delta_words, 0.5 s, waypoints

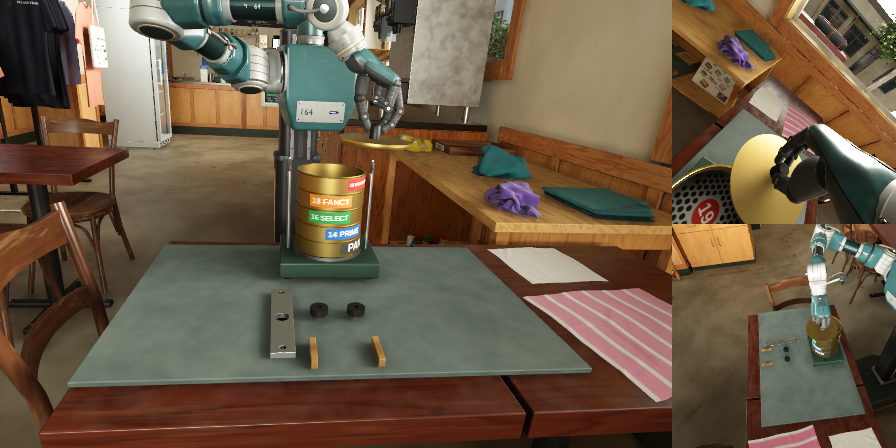R 80 84 850, -1 100 -2, 99 1 12, 12, tips 16 34 124, 23 59 125, 5 64 125, -10 43 56, -22 41 51. Base. Camera 412, 2 33 95, 100 -6 0

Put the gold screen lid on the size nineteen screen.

R left 77 down 39 away 36 tipaway 0 close 12t501515495i499493498m500490496r500499500l501499501 B500500500
